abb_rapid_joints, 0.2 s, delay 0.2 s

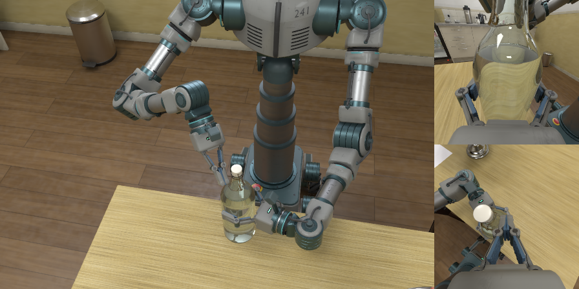R joints 48 34 -40 124 -133 84 24, 518 -88 1005, 57 42 -71, 59 -80 0, 0. L joints 43 3 -28 54 -74 90 -90, 502 -69 891, -34 -94 -6, -94 34 0, 87. Torso joints 353. Camera 1165 79 1896, -64 -17 -75, -19 98 -6
T_ROB_R: MoveAbsJ [48.3,34.4,-39.8,123.7,-133.1,84.3,23.9], vmax, fine, tool0;
T_ROB_R: g_MoveTo 0.0;
T_ROB_L: MoveAbsJ [42.9,3.0,-27.9,53.9,-73.8,89.8,-90.2], vmax, fine, tool0;
T_ROB_L: g_MoveTo 86.9;
Set_torso [352.6];

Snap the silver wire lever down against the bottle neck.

T_ROB_R: MoveAbsJ [48.6,40.3,-34.3,129.3,-125.9,87.0,24.6], vmax, fine, tool0;
T_ROB_L: MoveAbsJ [43.0,3.0,-27.9,53.6,-73.8,89.9,-90.3], vmax, fine, tool0;
T_ROB_L: g_MoveTo 76.9;
